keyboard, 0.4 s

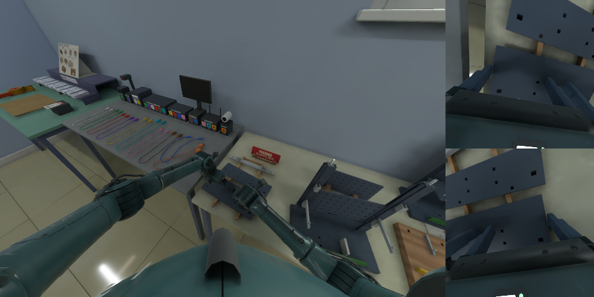R 111 635 349, 14 90 42, 81 13 -57, 110. L -27 637 447, 25 96 14, 82 -13 -56, 110. Base. Head 0 42. Camera 642, 0 67 74, 100 0 0

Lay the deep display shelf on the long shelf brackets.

R> a11 w7 L> d16 s12
